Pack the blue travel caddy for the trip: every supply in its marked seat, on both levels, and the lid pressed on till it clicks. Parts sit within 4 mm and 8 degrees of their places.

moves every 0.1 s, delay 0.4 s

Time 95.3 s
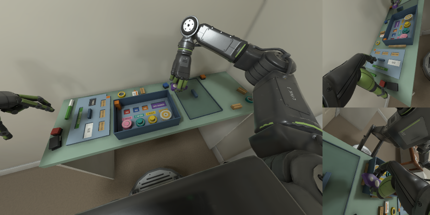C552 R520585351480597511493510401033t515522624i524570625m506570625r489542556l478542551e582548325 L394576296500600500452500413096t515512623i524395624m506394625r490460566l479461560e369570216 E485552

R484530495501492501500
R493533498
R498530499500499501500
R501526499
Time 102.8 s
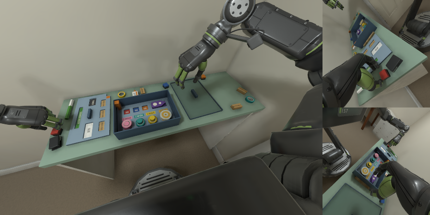C552 R527566334502600509406505466043t515518624i524576625m506576625r490540566l479539559e608537306 L382605305489598519402493480037t515479624i524428625m506427625r490460566l479461560e371576225 E485552

R515499496499519501500
R515499495498519501500
R515499495498519501500
R515499495499520501500
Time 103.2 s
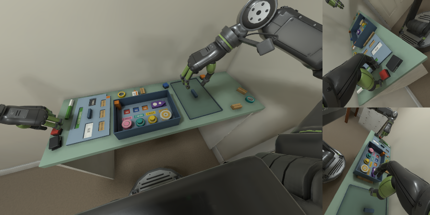C552 R533566332503600505400503494043t515518624i524576625m506576625r490540566l479539559e615539298 L382605305489598519402493480037t515479624i524428625m506427625r490460566l479461560e371576225 E485552

R515499495499519502500
R514499496499518502500
R512499497499515501500
R509499497500512501500
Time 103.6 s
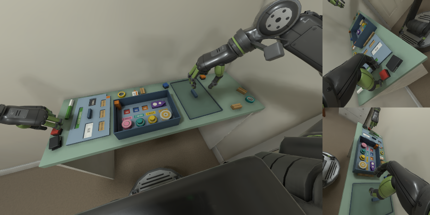C552 R540566330502600502403502522043t515518624i524576625m506576625r490540566l479539559e621543290 L382605305489598519402493480037t515479624i524428625m506427625r490460566l479461560e371576225 E485552

R505499498
R501499499500502500500
hold
hold
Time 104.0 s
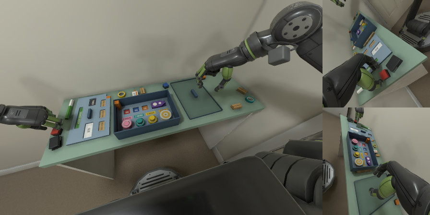C552 R544566329500600500410500544043t515518624i524576625m506576625r490540566l479539559e625546283 L382605305489598519402493480037t515479624i524428625m506427625r490460566l479461560e371576225 E485552

hold
hold
hold
R500500500
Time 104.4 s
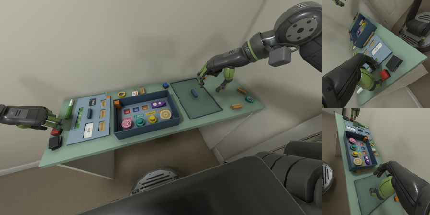C552 R545566328500600500413500549043t515518624i524576625m506576625r490540566l479539559e625547281 L382605305489598519402493480037t515479624i524428625m506427625r490460566l479461560e371576225 E485552

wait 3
L499506499
L498512498
L498514498
L499512499t500495500i500505500m500504500
L500509500
L501505500t500495500i500505500m500505500
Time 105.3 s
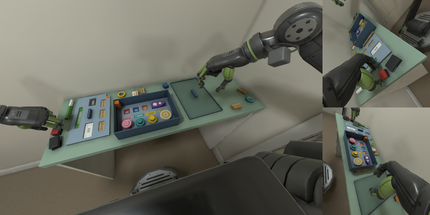C552 R545566328500600500413500549043t515518624i524576625m506576625r490540566l479539559e625547281 L382607305489598519402493480037t515479624i524428625m506427625r490460566l479461560e371577225 E485552

Lt500495500i500505500m500505500
Lt500501500i500501500
Lt500496499i500502499m500501499
Lt501489497i499504498m500503498r500500498l500500498
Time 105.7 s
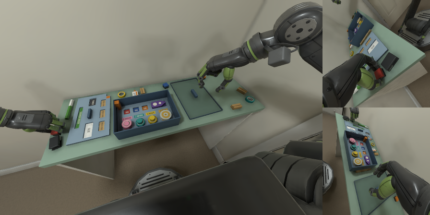C552 R545566328500600500413500549043t515518624i524576625m506576625r490540566l479539559e625547281 L381612305489598519402493479029t515475625i524432625m506431625r490460566l479461560e371578223 E485552

Lt502482495i499507498m500505498r500500497l501500497
Lt502482495i499508498m500507498
L500499500r500500497l501499497
L499500500t501484496i499509498r500500497
Lm500508497l500500498
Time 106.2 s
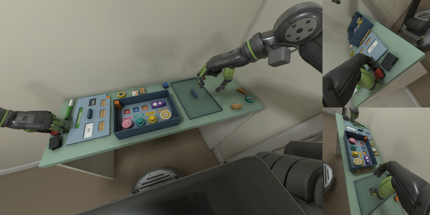C552 R545566328500600500413500549043t515518624i524576625m506576625r490540566l479539559e625547281 L381612305489598519402493480027t515475624i524433625m506432625r490460566l479461559e371578223 E485552

Lr500500497l500500498
hold
Lr500499497l500499498
L500494499
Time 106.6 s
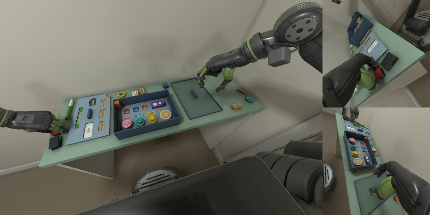C552 R545566328500600500413500549043t515518624i524576625m506576625r490540566l479539559e625547281 L381612305489598519402493479025t515473624i524433625m506432625r490460561l479460555e371578223 E485552

L500484499
L500470500r500499498l500499498
L501456500
L509452503
L521455507500499501500r499499499
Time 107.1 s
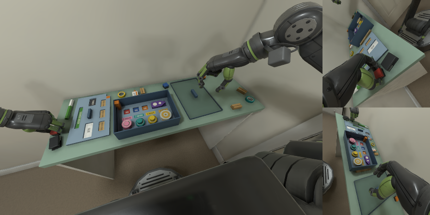C552 R545566328500600500413500549043t515518624i524576625m506576625r490540566l479539559e625547281 L381610305489598519402493480025t515473624i524433625m506433625r490459558l479459553e371578223 E485552

L534465512
L544477516499499501500
L549487519499498501500
L551493520500498501500
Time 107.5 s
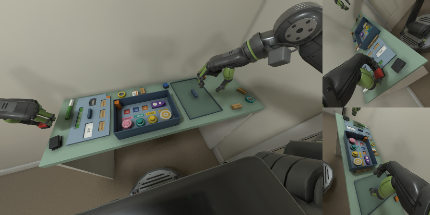C552 R545566328500600500413500549043t515518624i524576625m506576625r490540566l479539559e625547281 L383593306489598519402493479025t515473624i524433625m506433625r490458556l478458551e370574227 E485552

L552497520
L552499519500499501500
L551499519500498501500
L552499519500498501500
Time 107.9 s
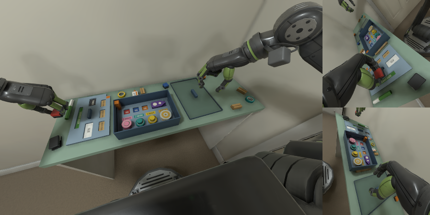C552 R545566328500600500413500549043t515518624i524576625m506576625r490540566l479539559e625547281 L402584313486597518403491477025t515473624i524433625m506433625r490458556l478458551e372574240 E485552

L552500519
L551500519501499501500
L550501519501498501500
L548503518500498501500
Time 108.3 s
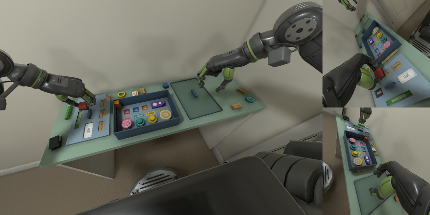C552 R545566328500600500413500549043t515518624i524576625m506576625r490540566l479539559e625547281 L424584322484597517404489475025t515473624i524433625m506433625r490458556l478458551e379577256 E485552

L538512514
L522524507
L508532502501500500500
L502535500
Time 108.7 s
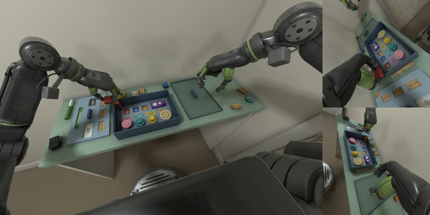C552 R545566328500600500413500549043t515518624i524576625m506576625r490540566l479539559e625547281 L446584330482597516405487473025t515473624i524433625m506433625r490458556l478458551e389577272 E485552

L500532499
L499526499
L499518499
L499509499
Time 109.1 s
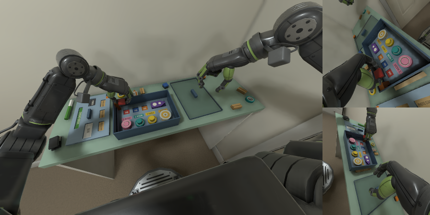C552 R545567328500600500413500549043t515518624i524576625m506576625r490540566l479539559e625547281 L455593333481597516405486472025t515473624i524433625m506433625r490458556l478458551e396581276 E485552

L499503499
L499501499t503484496r500499500
hold
hold
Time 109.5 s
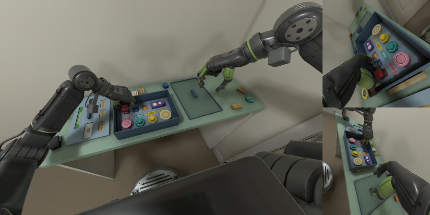C552 R545566328500600500413500549043t515518624i524576625m506576625r490540566l479539559e625547281 L455605333481597516405486472025t515473624i524433625m506433625r490458556l478458551e396587272 E485552

hold
hold
hold
hold
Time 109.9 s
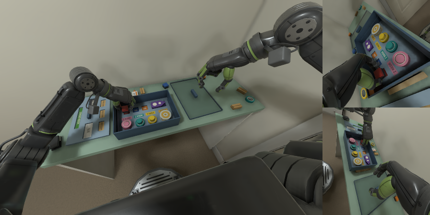C552 R545566328500600500413500549043t515518624i524576625m506576625r490540566l479539559e625547281 L455606333481597516405486472025t516473624i524433625m506433625r490457556l478458551e396588272 E485552

hold
hold
L499499498t500484496
L498499498
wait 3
L500500499500500499500
L499501499500500498500
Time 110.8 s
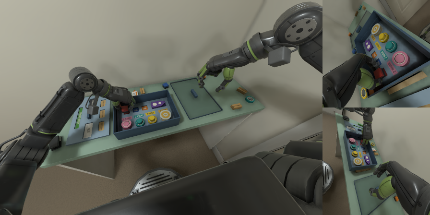C552 R545566328500600500413500549043t515518624i524576625m506576625r490540566l479539559e625547281 L455606333481597516405486472025t515473624i524433625m506433625r490457556l478458551e395588271 E485552

L499502499501500497500
L499503499501500497500
L499503498500501497500
L499502499
L498503499501500499500
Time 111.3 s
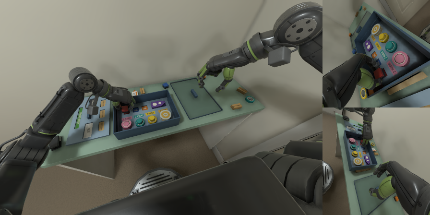C552 R545566328500600500413500549043t515518624i524576625m506576625r490540566l479539559e625547281 L455606333482597516405487472025t515473624i524433625m506433625r490457556l478458551e395588271 E485552

L499503499
L500502500
L501500502
L500501500
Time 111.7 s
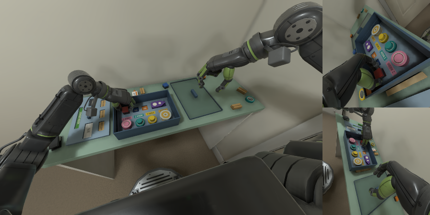C552 R545566328500600500413500549043t515518624i524576625m506576625r490540566l479539559e625547281 L455608333486598517404491473025t515473624i524433625m506433625r490457556l478458551e395590269 E485552

L499502498
hold
L499500499
hold
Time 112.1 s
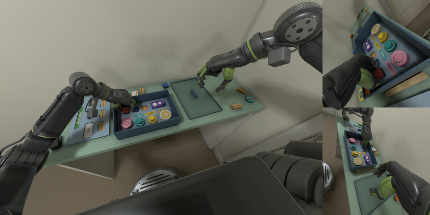C552 R545566328500600500413500549043t515518624i524576625m506576625r490540566l479539559e625547281 L455609334487598518404492473025t515473624i524433625m506433625r490457556l478458551e395590269 E485552

hold
hold
hold
hold
R509502498500505500500t500497500i500503500m500503500 L499500499t502484496
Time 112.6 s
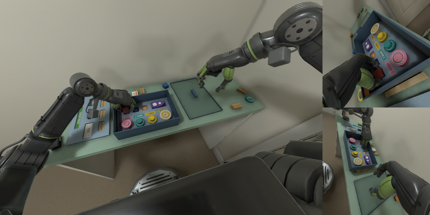C552 R545566328500600500413500549043t515518624i524576625m506576625r490540566l479539559e625547281 L455610334487598518404492473025t515473624i524433625m506433625r490457556l478458551e395591268 E485552

R519506497501510500500 Lt502488497i499506498m499505498
R529509495501514500500 Lt500496499i500502499m500502499
R535511495502518499500 Lt500501500i500499500m500499500
R537512496502519499500e506522465 Lt500503500i500497500m500497500
R537512497501520499500e505522466 Lt500503500i500496500m500496500
R536511498501519499500e502519469
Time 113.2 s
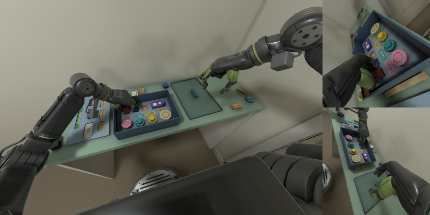C552 R549568328500600500416500555047t515516624i524578625m506578625r490540566l479539559e627549277 L455610333487598518404492473025t515473624i524433625m506433625r490457556l478458551e395591268 E485552

R536512500501519498500e501514470 L499498499m500499500
R535512502501519498500e500513473 L499489499t500501500
R535512503501519499500e498511477 L499478499t500501500r500502504l500502504
R535512506501519499500e498508481 L500465500r500501503l500501503
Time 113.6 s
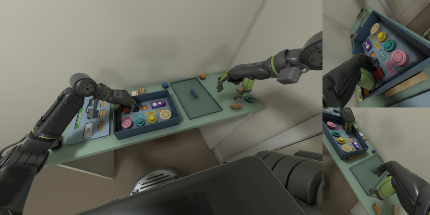C552 R565573327500600502435499576049t515515624i524579625m506579625r490540566l479539559e630558262 L455610334487598518404492473031t515476624i524431625m506430625r490457556l478458551e395591268 E485552

R534512508501519498500e499505484 L500455500r500502507l501502506
R533512510501519498500e499502488 L499449499m500499500r500500504
R532512512501519498500e499500494 L498448498499499499500r500500504l500500503
R531512515501519498500e500498499 L492449493499496499500r500500502l500500502
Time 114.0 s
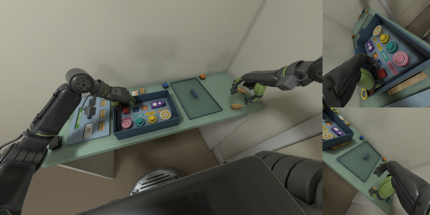C552 R583580328503600503462498592049t515515624i524579625m506579625r490540566l479539559e630564250 L455604333487598518404492473034t515478624i524429625m506429625r490458558l478460553e394589270 E485552

R530512518501520498500e501496504 L485452486498493499500r500500502l500500502
R529511521501519498500e502494510 L476462477497489498500e479475489
R529511524501519498500e502493515 L469473471497485497500r500501501e470479476
R528512526501519498500 L466483467497483496500r500501501e469488468
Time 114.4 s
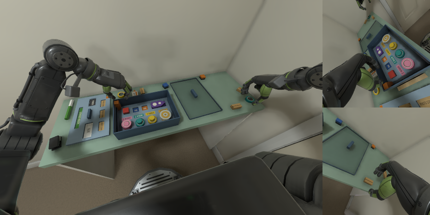C552 R598586333506600502490498599049t515515624i524579625m506579625r490540566l479539559e629565245 L454582333487598517404492472035t515478624i524429625m506428625r490459563l478460557e395579277 E485552

R528515527501519498500 L465490466497482496500e471495463
R528519527501519498500 L465496466496482496500
R525521525500517498500 L465499467496482496500
R518521518500513499500 L465500467497482495500
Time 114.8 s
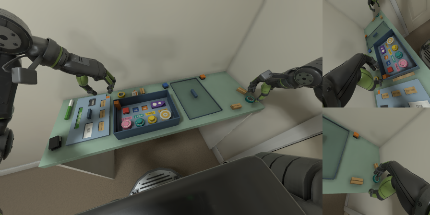C552 R611592343508600501519498598049t515515624i524579625m506579625r490540566l479539559e630563249 L444568323488599512411494455035t515478624i524429625m506428625r490459565l478461559e387568273 E485552

R511519510501508499500 L464500466498482495500
R504512505501504499500 L464499466498483496500
R501505502 L465499467498483496500
L472500473498486496500
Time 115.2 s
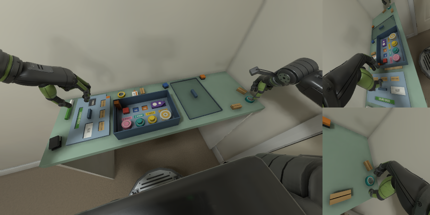C552 R623600353510599498544498590049t515515624i524579625m506579625r490540566l479539559e630559258 L429566308492600504426497433035t515478624i524429625m506428625r490460566l478461559e375567255 E485552

L480500480499490497500
L490499490499495499500
Le500498493
hold
